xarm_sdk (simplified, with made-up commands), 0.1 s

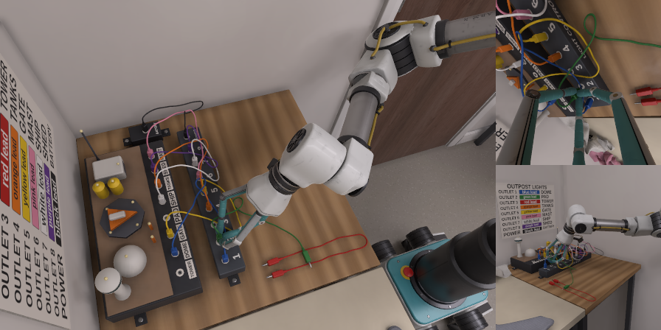R 688 -209 68, 55 3 -84, -38 90 -21, 4, tips 0 -11 199, 2 1 197, -9 7 199. Base. Camera 756 39 802, -20 -47 -86, -95 32 5
arm.set_servo_cartesian([687.7, -209.2, 68.3, -165.8, 30.4, -149.9])
arm.set_gripper_position(18)
arm.move_thumb(0.0, -10.9, 198.5)
arm.move_index(2.0, 1.3, 197.2)
arm.move_middle(-8.9, 7.0, 198.9)
base.move(0.0, 0.0, 0.0)

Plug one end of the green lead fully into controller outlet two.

arm.set_servo_cartesian([687.9, -209.5, 65.3, -165.7, 30.4, -149.8])
arm.set_gripper_position(0)
arm.move_thumb(0.0, -2.1, 195.6)
arm.move_index(-4.9, -2.4, 194.0)
arm.move_middle(2.4, -1.0, 194.1)
base.move(0.1, -0.1, 0.0)
